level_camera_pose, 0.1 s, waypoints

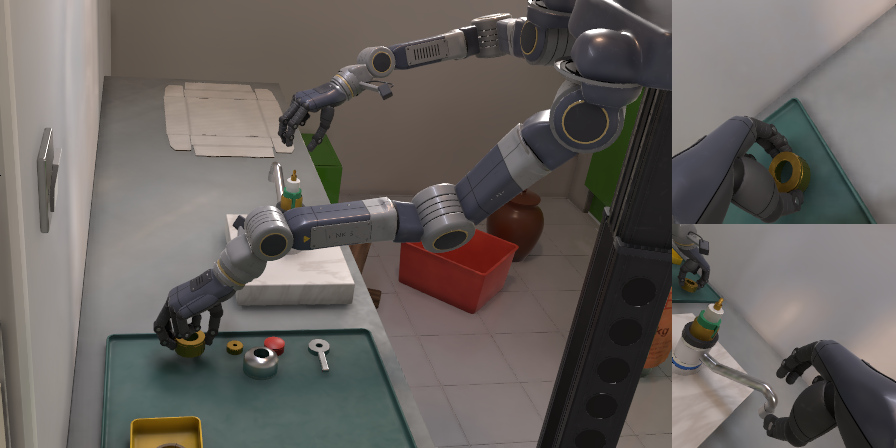R 1 676 1652, -29 94 -18, -80 -34 -49, 46, tips 15 16 124, 24 77 126, 6 78 126, -10 40 67, -22 40 59. L -147 840 1155, 0 100 0, 98 0 20, 42, tips 15 -18 124, 24 -74 125, 6 -75 125, -10 -40 60, -21 -40 54. Base. Camera 884, 5 46 89, 99 -11 0
R500669663471594482420466451046t500500500i500500500m500500500r500500500l500500500 L463710539500600500598500520042t500500500i500500500m500500500r500500500l500500500 B500500500

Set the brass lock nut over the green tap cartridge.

Rr500501500 L465700543500600500598500520027t502479496i499510498m500510498r500499497l500500498
